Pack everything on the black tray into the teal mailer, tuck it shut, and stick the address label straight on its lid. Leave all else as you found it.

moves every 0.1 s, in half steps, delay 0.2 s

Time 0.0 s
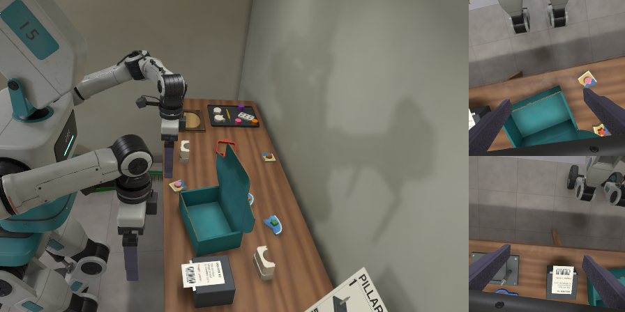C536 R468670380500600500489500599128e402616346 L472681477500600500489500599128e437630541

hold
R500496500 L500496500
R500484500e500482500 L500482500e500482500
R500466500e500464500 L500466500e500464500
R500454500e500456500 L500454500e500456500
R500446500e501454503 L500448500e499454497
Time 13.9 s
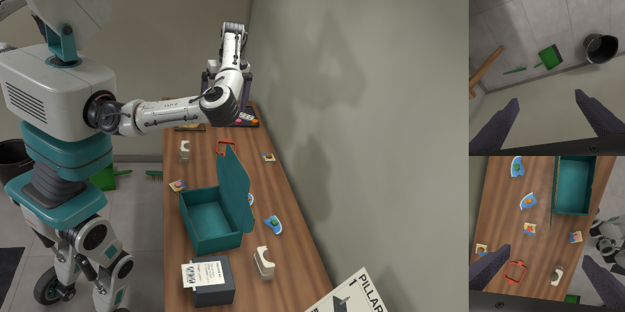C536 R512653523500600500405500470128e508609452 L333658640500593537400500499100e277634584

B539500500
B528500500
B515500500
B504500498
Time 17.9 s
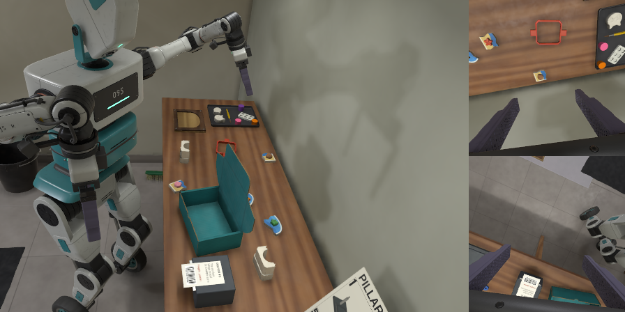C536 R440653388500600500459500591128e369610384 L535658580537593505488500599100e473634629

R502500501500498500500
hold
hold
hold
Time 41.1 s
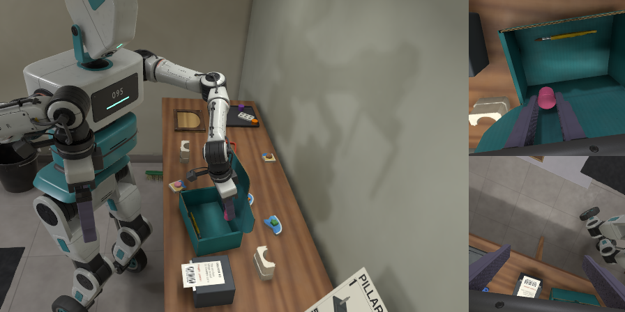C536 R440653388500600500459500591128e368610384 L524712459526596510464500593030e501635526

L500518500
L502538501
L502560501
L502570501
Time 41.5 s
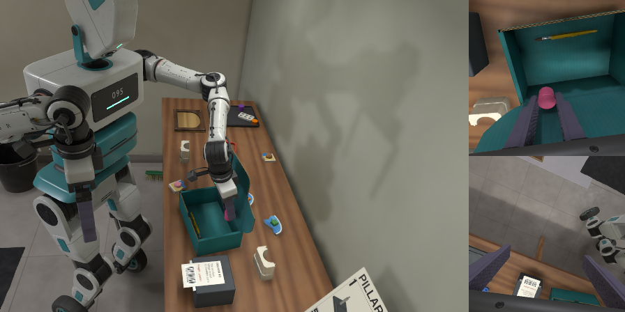C536 R439653388500600500459500591128e368610384 L524713459526596510464500593030e501636526

L499566502
L500552500
L500538500e495516491
L500528500498500499512
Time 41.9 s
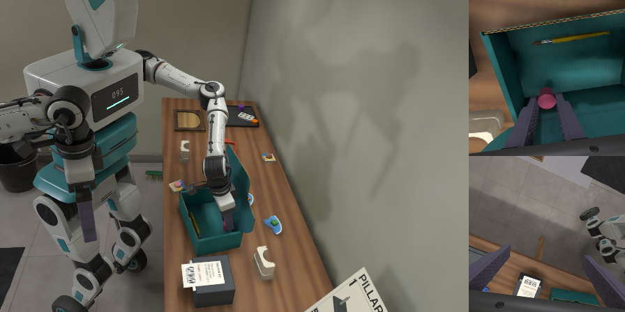C536 R440653388500600500459500591128e368610384 L525729459525596511464499593030e500645524

L500516500
hold
hold
hold
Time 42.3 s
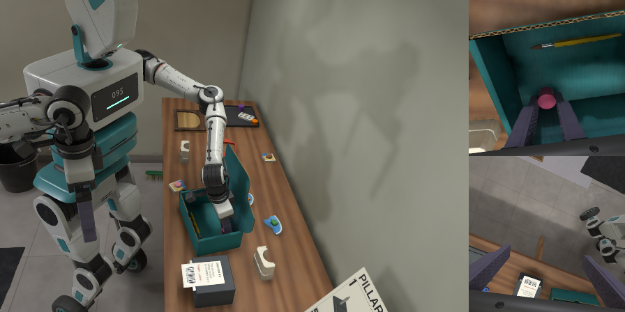C536 R440653388500600500459500591128e368610384 L525734459526596510464500593030e499647524

hold
L500476500
L500450500500498500505
L498424504
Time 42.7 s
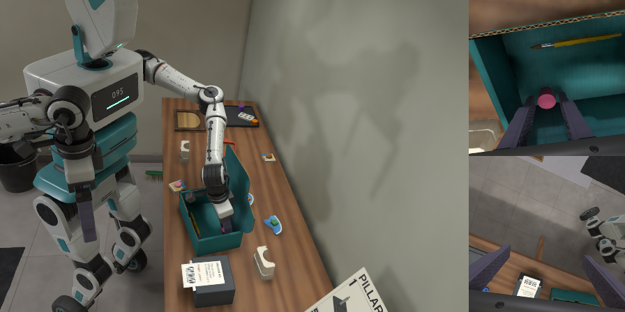C536 R440653388500600500459500591128e368610384 L525733459526596510464500593042e500647524

L491414514
L471442546502496501500e521452548
L453480580502494501500
L445498598502492501500
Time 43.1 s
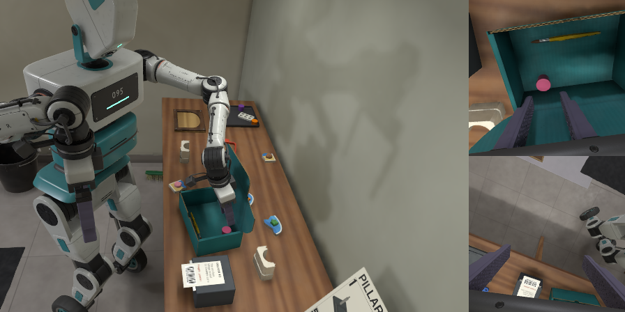C536 R439653388500600500459500591128e368610384 L522717463526596510462501592047e503636530

L442502599502490501500
L443502597502490501500e517486572
L443502597502492501500e513486575
L444502599501492503500e509492578
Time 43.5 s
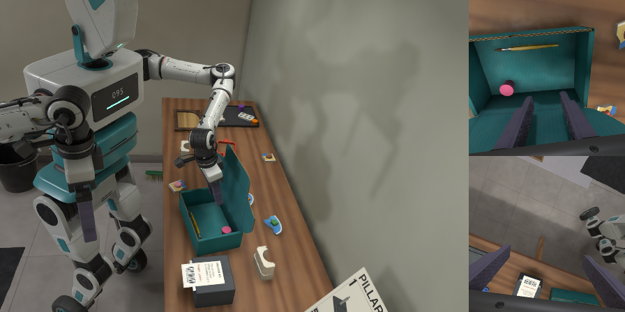C536 R440653388500600500459500591128e368610384 L510716484526596512456501590047e509632548

L449502602501490503500e505494573
L456502605502490501500
L466502608502490501500
L479502610504490502500
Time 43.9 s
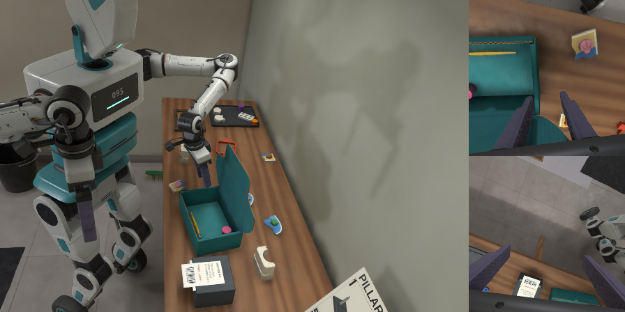C536 R440653388500600500459500591128e368609384 L499716506525596513451501587047e510631565

L491500611502490501500
L504502613502492501500
L514502611502492501500e453502626
L523500609502492501500
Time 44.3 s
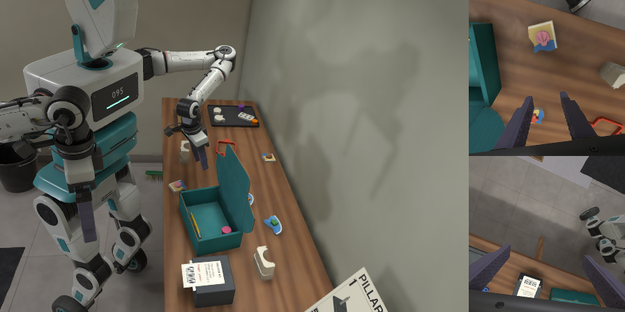C536 R440653388500600500459500591128e368609384 L497716528524596514446501584047e508631582

L526500608502490501500
L528500609502490501500
L531500608502492501500
L531500608503492499500
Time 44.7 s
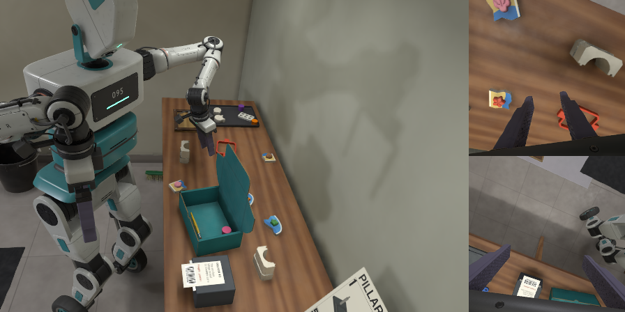C536 R440653388500600500459500591128e368610384 L503716554522596516440501580047e489635617

L528500609503492499500
L530500609501492498500
L530500609501490498500e399536540
L530500609502490501500e414536528
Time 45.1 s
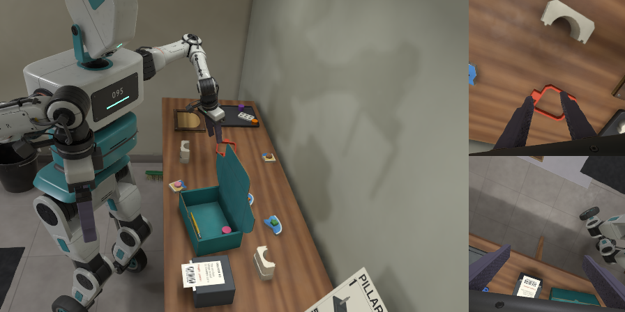C536 R440653388500600500459500591128e368610384 L510716578521596517436501576047e464642634

L529500607502492501500
L529500607503492499500
L529498607503492499500
L531498608501492498500e461514503
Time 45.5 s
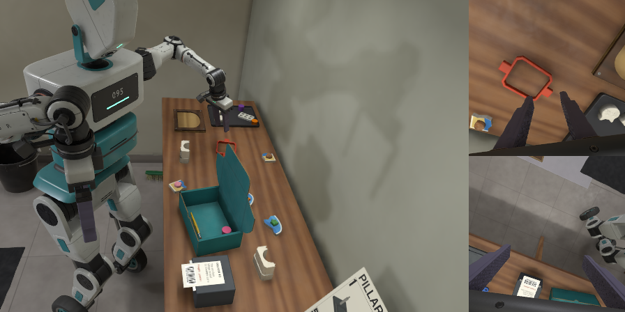C536 R440653388500600500459500591128e368610384 L515716598520596518431500572047e450648638

L531500608501492498500e471514501
L529500607501492498500e482508500
L529500607503492499500e496500500
L530498605503492499500e504498500
